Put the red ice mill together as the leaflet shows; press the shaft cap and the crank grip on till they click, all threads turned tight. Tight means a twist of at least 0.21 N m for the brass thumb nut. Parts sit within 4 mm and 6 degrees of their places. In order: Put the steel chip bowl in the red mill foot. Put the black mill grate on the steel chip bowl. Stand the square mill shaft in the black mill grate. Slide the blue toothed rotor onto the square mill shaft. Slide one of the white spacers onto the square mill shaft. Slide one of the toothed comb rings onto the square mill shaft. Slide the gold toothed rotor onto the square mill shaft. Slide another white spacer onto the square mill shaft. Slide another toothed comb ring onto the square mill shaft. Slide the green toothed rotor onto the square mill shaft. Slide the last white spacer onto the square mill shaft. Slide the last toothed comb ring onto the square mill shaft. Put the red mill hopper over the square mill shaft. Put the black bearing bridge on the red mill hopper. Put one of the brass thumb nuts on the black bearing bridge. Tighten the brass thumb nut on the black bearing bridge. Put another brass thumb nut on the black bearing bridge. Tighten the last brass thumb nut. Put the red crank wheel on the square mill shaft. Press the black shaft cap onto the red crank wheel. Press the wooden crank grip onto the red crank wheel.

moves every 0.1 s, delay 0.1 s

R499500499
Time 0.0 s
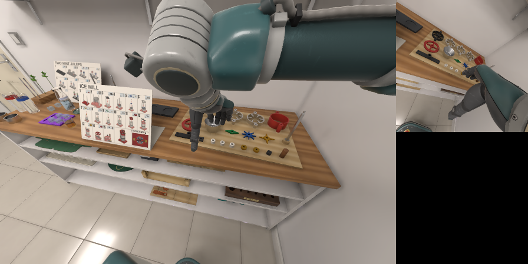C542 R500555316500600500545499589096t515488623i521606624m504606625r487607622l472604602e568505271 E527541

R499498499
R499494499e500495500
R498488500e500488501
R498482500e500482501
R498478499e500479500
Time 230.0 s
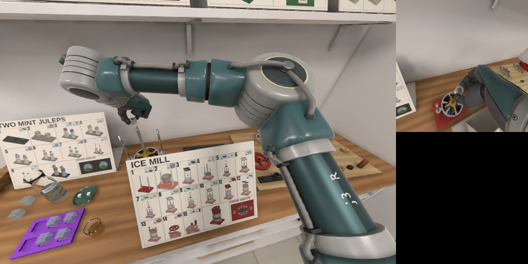C538 R440559348468593519549499587010t517529624i516563625m507545563r490543556l478541551e525520305 E503537

hold
hold
hold
hold
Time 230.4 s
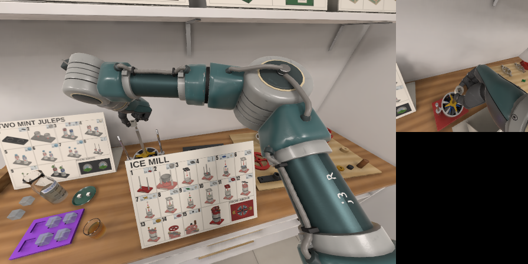C538 R439560348467593519548499588010t517529624i516563625m507545563r490543556l478541551e524521305 E503537

hold
hold
R501500499
R502500499
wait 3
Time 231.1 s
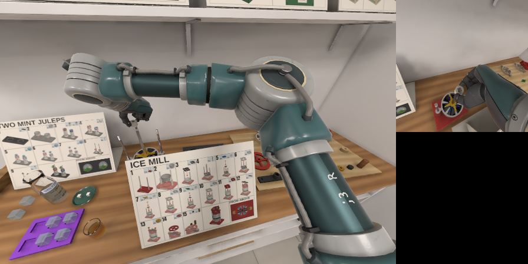C538 R440560348467593519548499588010t517529624i516563625m507545563r490543556l478541551e525521305 E503537

R500500499500496499500
R501501500501493498500
R502501501501491498500t500512497i501491498
R502501501501492499500
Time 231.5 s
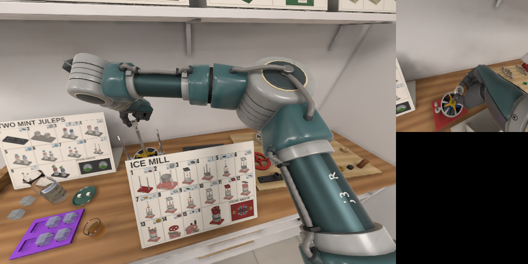C538 R440561348468593518544498590010t517529624i516563625m507545563r490543556l478541551e526521305 E503537

R501500500500494499500
Ri501489497
R499499498500500500500
hold
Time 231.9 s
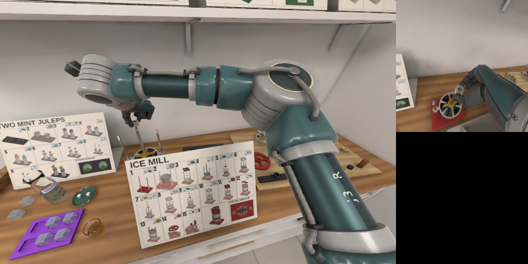C538 R440561349468593516536497593010t516530624i515564626m507545563r490543556l478541551e529522306 E503537

hold
R500500499
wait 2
R499501499503499500500
R499501498504498500500
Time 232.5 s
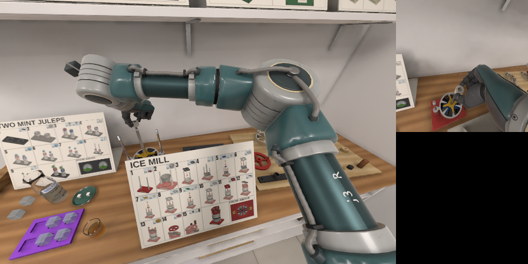C538 R440561349468593516537497593010t516530624i515564626m507545563r490543556l478541551e528522306 E503537

R499502498504498500500
R500502499t499510497i502488497
R499504499
R499505499
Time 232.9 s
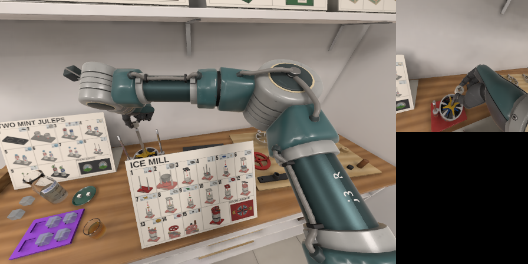C538 R440562349467592519535493593010t516530624i515564626m507545563r490543556l478541551e529522306 E503537

R499506499
R500507499
R500507499
R500507499
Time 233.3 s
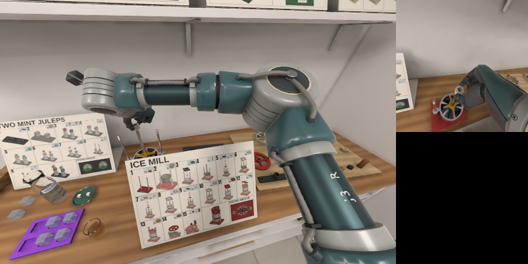C538 R440565349467593519535493593010t515529624i515563626m507545563r490543556l478541551e529523307 E503537

R500507499e500501501
R500507499
hold
R500502499
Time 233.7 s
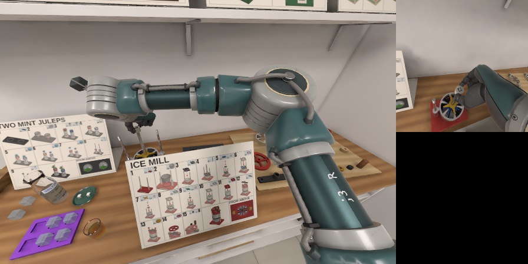C538 R440568349467593519535493593010t515529624i515563626m507545563r490543556l478541551e529524307 E503537

hold
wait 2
R500510499500503500500
R500520499500506500500e494516505
R499531499499506500500e492527509
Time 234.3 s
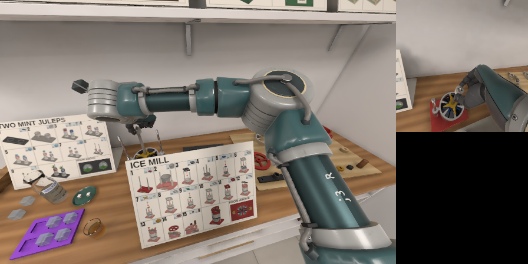C538 R440571349468593520537493592010t515529624i515563626m507545563r490543556l478541551e529525307 E503537

R499535499499506500500t502511497e493536511
R500538499500506500500e493537510
R500539498501505500500e494532507
R500537499e497534506
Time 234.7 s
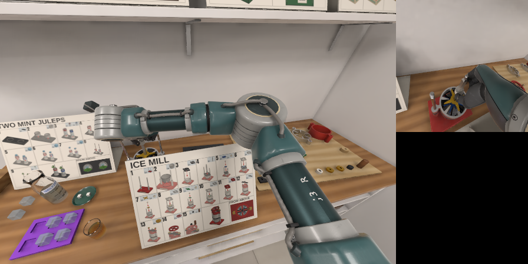C538 R440585349470593522545493589010t516529624i515563626m507545563r490543556l478541551e526537311 E503537

R500533499500501500500e499534505
R500524500e500526503
R500515500e499515501
R500507499e501510501
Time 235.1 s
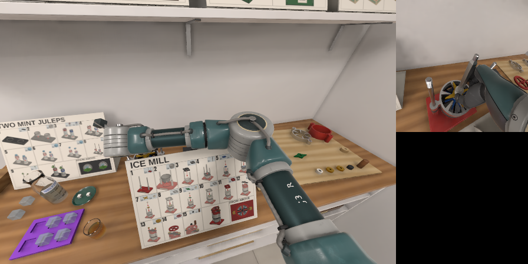C538 R440597349470593523546493588010t516529624i515563626m507545563r490543556l478541551e525549313 E503537

hold
hold
hold
Rt500508498i501492498
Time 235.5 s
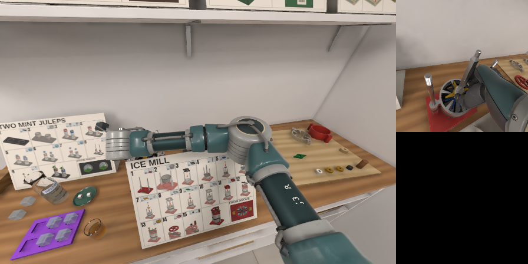C538 R440599349470593523546493588010t516529624i515563626m507545563r490543556l478541551e525553313 E503537

Rt500503499i500497499
Rt500499500i500501500
Rt500499500i500501500
Rt500499500i500502500
Rt500498500i500503500
Rt500497500i500504500
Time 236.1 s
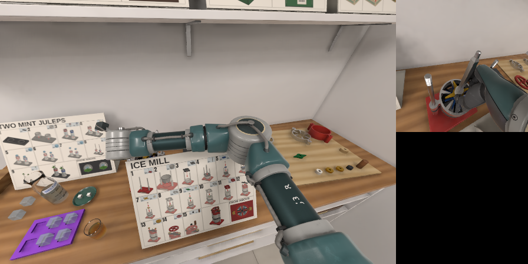C538 R440599349470593523546493588013t516527624i515565626m507545563r490543556l478541551e525553313 E503537

Rt500497500
Rt500499500i500503500m500499502r500499502l500499501
Rt500501500i500501500m500499506r500499504l500499503
R501498498t500501500l500499503
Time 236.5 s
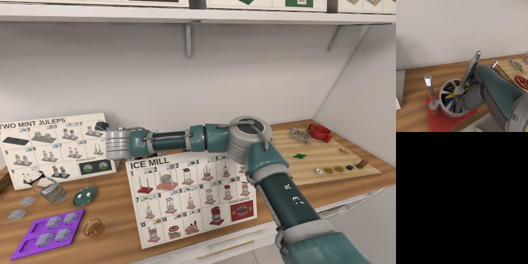C538 R440599349470593523546493588018t516524624i515569626m507544564r490542557l478541551e525553313 E503537

R506493494m500500506r500499506l501499506
R513485490m500500502l500500504
R521477485m500500502r500499505l500500503
R527472482m500500502r500500502l500500502
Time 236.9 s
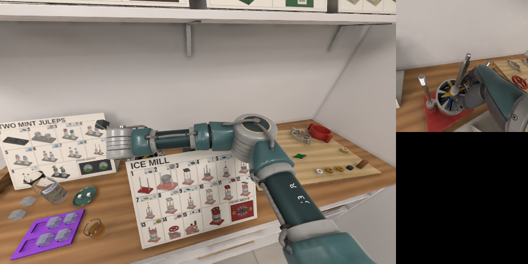C538 R444595347470593523546493588017t516525624i515569626m507544570r490541564l478540557e528551313 E503537

R533471483500501500500r500500502e529482498
R537473486500503500500t500498500i500501499m499500502
R542476493500504500500t499498500m499500502e537484495
R546480500499505500500l501499501e542479492
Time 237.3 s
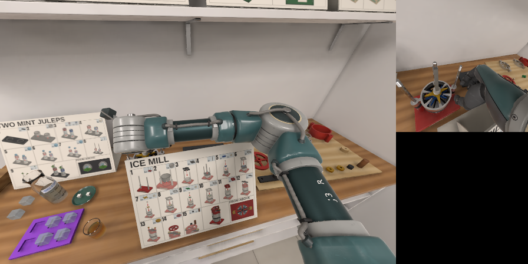C538 R457583341470592524549493587017t516524624i515570625m506544572r490540566l478540559e540544313 E503537

R549486509499507500500m500500502e543482490
R550492515499508500500m500500501e542491489
R550497519500509500500e541500489
R550500521500509500500e539503488
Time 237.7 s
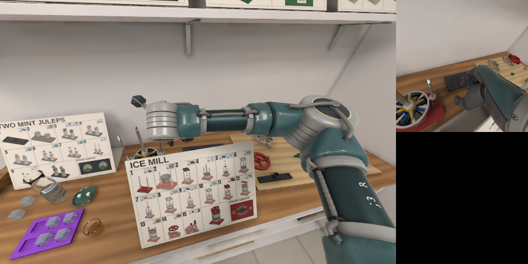C538 R478578345472592526557495582019t515523624i515571625m506544574r490540566l479539560e557538309 E503537

R550501522500509500500e537505487
R550503522499510500500e536507486
R550505522500510500500e534507485
R550506521500510501500
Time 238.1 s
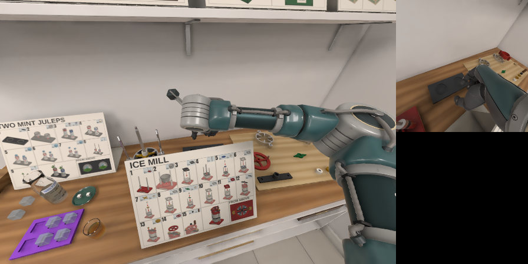C538 R499579355474592529567496574019t515523624i515571625m506544574r490540566l479539560e572539304 E503537

R549508521500509501500
R549510520500509500500
R549510521500509500500e523508485
R550511520500510500500e522510485
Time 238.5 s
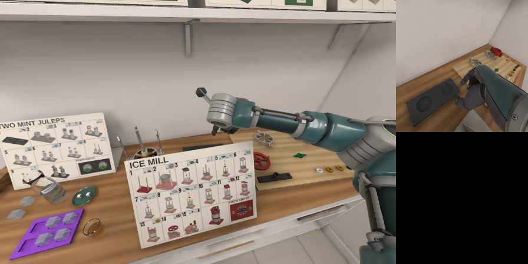C538 R519583364477592532576497564019t515523624i515571625m506544574r490540566l479539560e584544298 E503537

R550511520501510500500e520514486
R549512519501510500500e518516487
R549513519500509501500e515512488
R549513519500509501500e513509489
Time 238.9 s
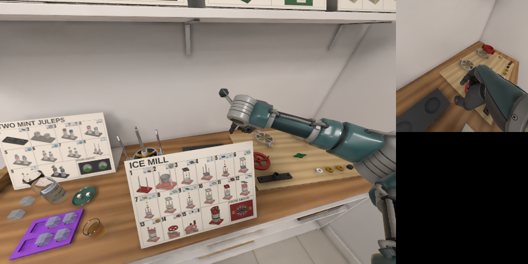C538 R540588373481592535584497553019t515523624i515571625m506544574r490540566l479539560e592548292 E503537

R549515518501510500500e511508490
R548516518501510500500e509508491
R548518517500510500500e507510493
R548518517500509501500e504510497
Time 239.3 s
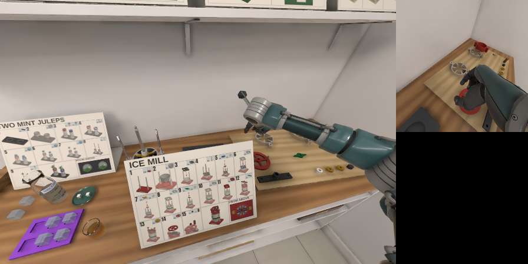C538 R561594381485592537591498542019t515523624i515571625m506544574r490540566l479539560e597551288 E503537

R547520517501509500500e502510499
R547522517501509500500e501510499
R546523516501509500500e498510503
R545524515500510501500
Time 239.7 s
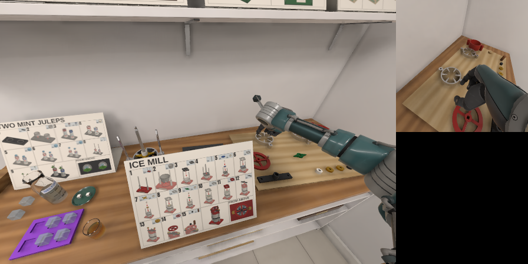C538 R581603389489591539595499530019t515523624i515571625m506544574r490540566l479539560e598556287 E503537

R543525515501509500500
R539527514501508500500
R529531510501506500500
R518532506500504500500
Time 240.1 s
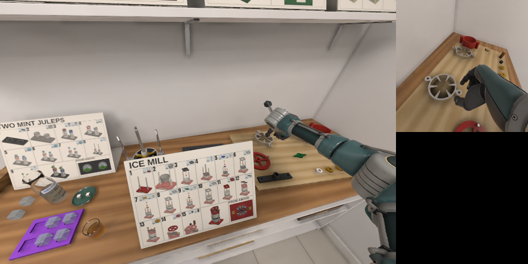C538 R599614395493591540598500518019t515523624i515571625m506544574r490540566l479539560e596560289 E503537

R507529502
R501523500
R498513499
R498504499
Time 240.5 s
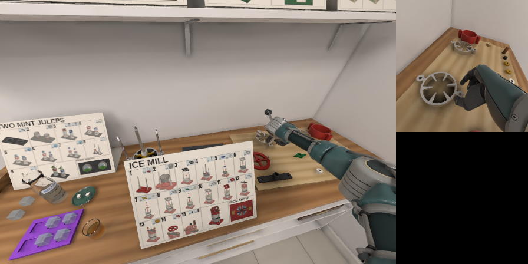C538 R602625396494591540599500516019t515523624i515571625m506544574r490540566l479539560e593566291 E503537

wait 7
R498498499
hold
R498498499
hold
hold
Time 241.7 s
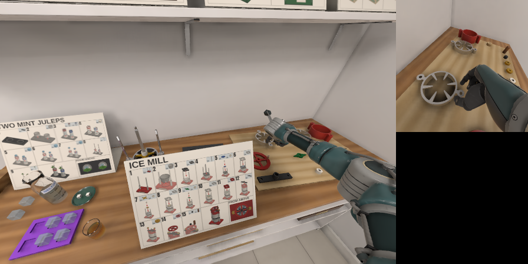C538 R602626396494591540599500516019t515523624i515571625m506544574r490540566l479539560e593567291 E503537

R499506499e497501502
R499514500501501499500e494503505
R499517500e494508503
R499514499e495509503
R499507498
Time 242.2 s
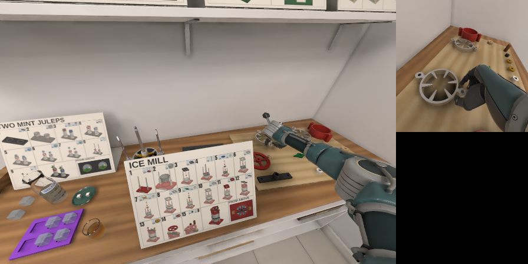C538 R602630397495591541599499515019t515523624i515571625m506544574r490540566l479539560e591568292 E503537

R499502499
R499499499
Rt500502500i499499500
Rt500504500i499497500
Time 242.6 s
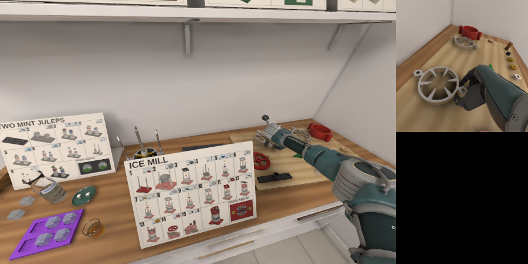C538 R602632397495591541599499515019t515523624i515571625m506544574r490540566l479539560e591569293 E503537

R499499499t500504500
Rt500504500i500497500
Rt500503500i500496500
Rt500503500
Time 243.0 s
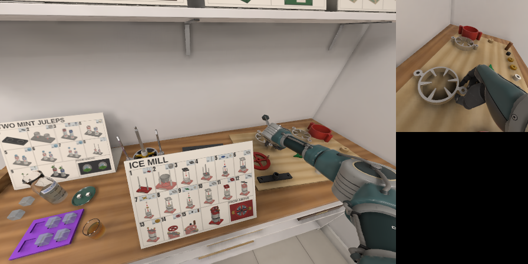C538 R602632397495591541599499515013t515528624i515568625m506543574r490540566l479539560e591569293 E503537

Rt500503500i500496500
Rt500503500i500496500
Rt500503500i501496500
Rt500503500i501496500
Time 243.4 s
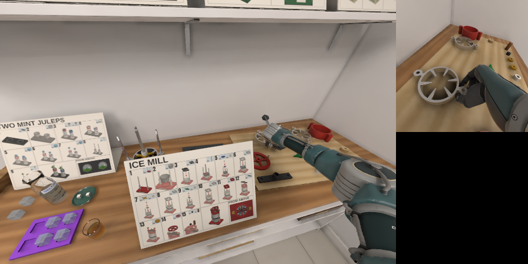C538 R602632397495591541599499515007t515531624i515563625m506543574r490540566l479539560e591569293 E503537

Rt500504500i501496500
Rt500499500i500496500
Rt500505499i500496499
Rt501514495i502488495m500500497r500500497l500500498
Rt502521493i503482493l501500497
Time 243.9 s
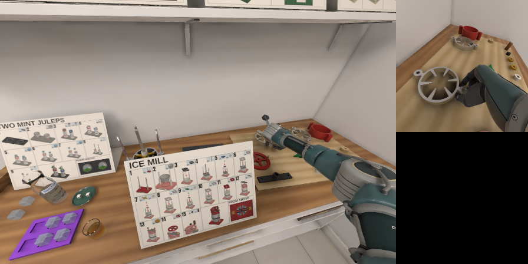C538 R602632397495591541599499515005t515532624i516560626m506544574r490540566l479539560e591569293 E503537

Rt502520493i503482493m500500497r500500497
R499499499t501515495i502486495m500500497r500500497l501501497
Rt501512496i501487495m500500497r500500497
Rm500500497r500500497l500500498
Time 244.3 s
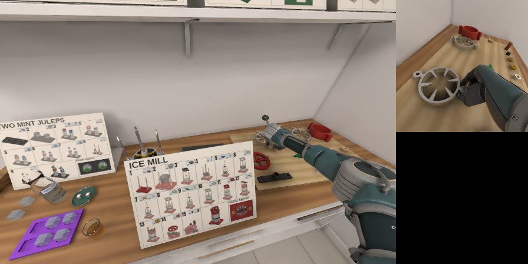C538 R602633397495591541599499515000t515536624i517558625m506544571r490540563l479539556e591569293 E503537

R499500498t502514495m500500497r500500497l500500498
hold
Rm500500497r500501497l500501498
R499500499
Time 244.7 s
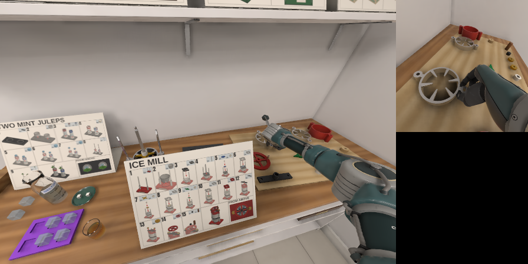C538 R602633397495591541599499515000t515536624i516558625m506544566r490540558l479540553e591569293 E503537

R499498499t503515495i503485495m500500497l500501498
R499494499t503519493i503482493r499501499
R499487499t503517494i503483493m500501498l500501499
R499481499t502513496i502486495r500501499
R499479499r500501499
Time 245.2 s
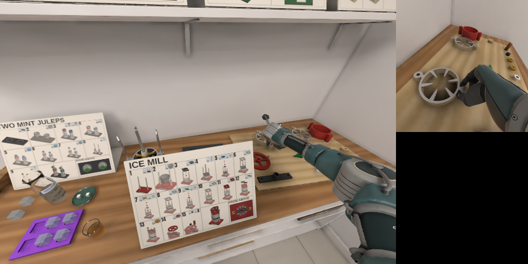C538 R602631397495591541599499515000t515536624i516558625m506544564r490542557l478541551e591569292 E503537

R499481499t503514495i502487495
R499488499t504518493i503483493
R499494499t505521491i504480491r500501500
Rt505524490i505477489
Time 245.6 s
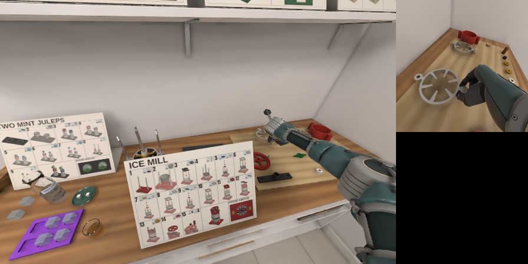C538 R602624397495591541599499515001t514536624i516558625m506545563r490542556l478541551e592566292 E503537

Rt504527488i504474487
Rt507529486i503471484
Rt507531485i506470484
Rt508531485
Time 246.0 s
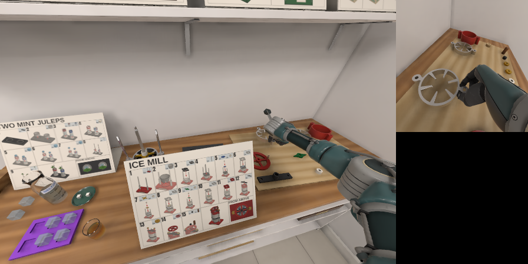C538 R602624397495591541599499515000t513537623i516557625m506545563r490543556l478541551e592566292 E503537

hold
hold
Re498492503
Re497484504
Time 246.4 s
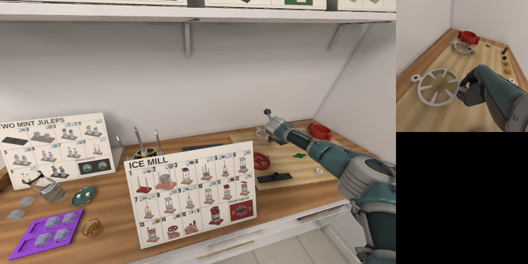C538 R602624397495591541599499515000t514537623i517557625m506545563r490543556l478541551e592566292 E503537

Re496482505
R498498499
Re494482505
Re493479506
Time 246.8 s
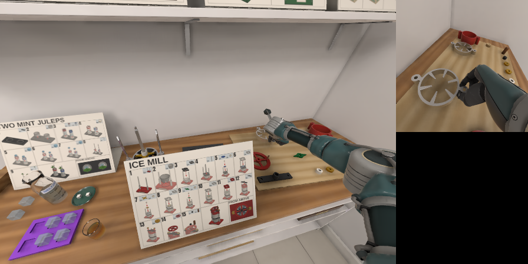C538 R602624397495591541599499515000t514537623i517557625m506545563r490543556l478541551e592560293 E503537

R499498499501499500500
Re490476508
Rt509531485e489475509
Re488475509
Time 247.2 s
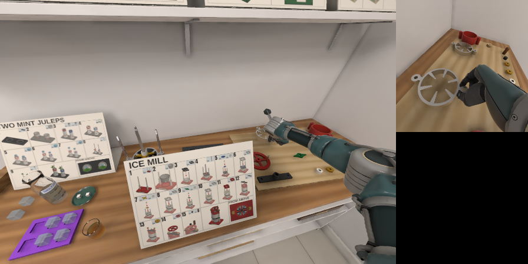C538 R602624397494591541599499516000t514537623i517557625m506545563r490543556l478541551e592560293 E503537

Re488474510
Re488474510
Re488474510
Re488474510
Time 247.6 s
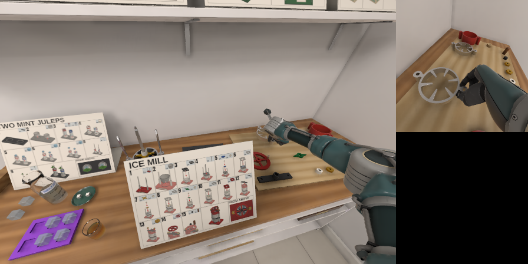C538 R602624397494591541599499516000t516537624i517558625m506545563r490543556l478541551e592560293 E503537

Re488474510
Re488474510
Re488474510
Re488474510
Re488474510
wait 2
Re498498502
Re494491505
R498498499
Re490481508
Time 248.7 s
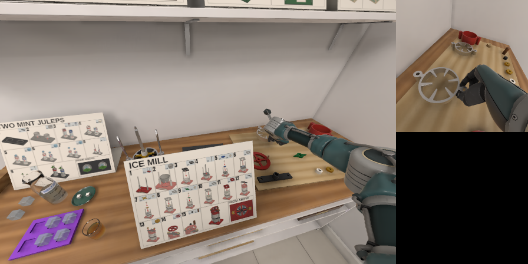C538 R602624397494591541599499516000t516537624i517558625m506545563r490543556l478541551e591559293 E503537

Re488475510
Re489480509
R498498498e490486507
Re488486509
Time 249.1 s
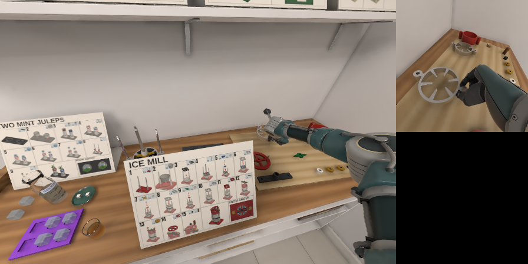C538 R602624397494591541599499516000t516537624i517558625m506545563r490543556l478541551e588551295 E503537

Re489489508
R499498499500500499500
hold
hold
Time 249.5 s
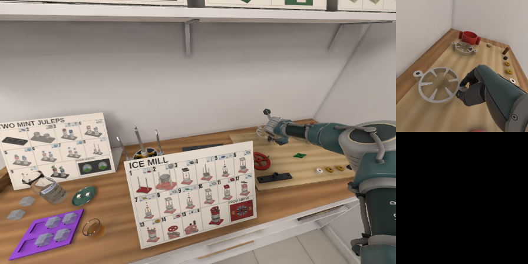C538 R602624397495591541599499516000t516537624i517558625m506545563r490543556l478541551e585546297 E503537

hold
R499488498
R497476497e509498493
R492463494501497500500e518496485
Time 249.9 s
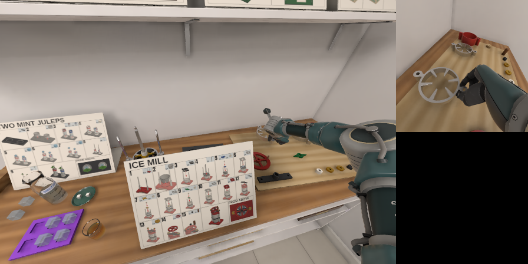C538 R602622397495591541599498516000t516537624i517558625m506545563r490543556l478541551e585545297 E503537

R485458489500494500500e523497480
R475456484501491500500e524495478
R466460479501488500500e522492477
R461464476501486500500e518487477
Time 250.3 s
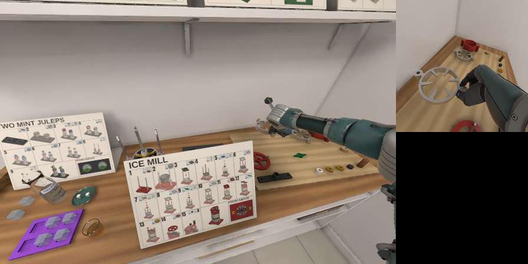C538 R594606392491591541597498524000t516537624i516558625m506545563r490543556l478541551e594542289 E503537

R460465475501485501500
R459467475501485501500
R458468476500485501500
R455470478500485500500e505487488
